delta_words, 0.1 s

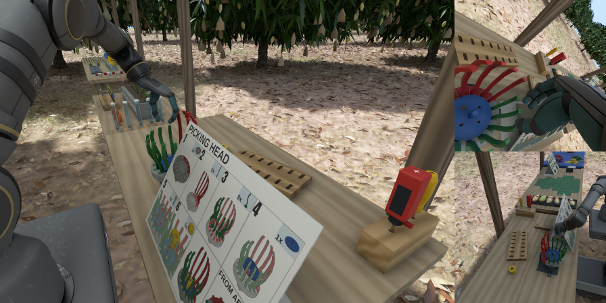R -175 230 648, -2 100 -7, 97 0 -26, 26, tips 12 20 105, 20 58 106, 6 59 105. Base. Camera 479, 0 46 89, 100 0 0

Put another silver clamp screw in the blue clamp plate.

R right 38 up 41 near 50 cw 17 tipleft 1 open 1t500500500i500500500m500500500 B500500500
